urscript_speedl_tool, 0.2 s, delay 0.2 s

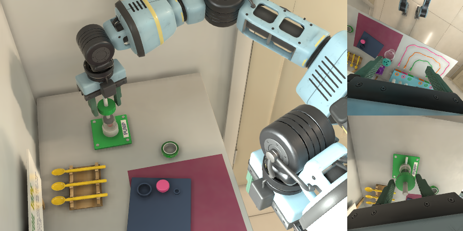R -176 973 809, 1 100 -1, 84 0 54, 54. L 152 720 370, 0 100 0, 41 0 -91, 110. Base. Camera 1087, 0 78 62, 100 1 0

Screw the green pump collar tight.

speedl(in_tool([0.000, 0.003, 0.001, 0.03, -0.02, -1.04]), a=5) # right
rq_move(174) # right
speedl(in_tool([0.000, 0.000, 0.000, 0.00, 0.00, 0.00]), a=5) # left
rq_move(0) # left
set_base([0.000, 0.000, 0.00])
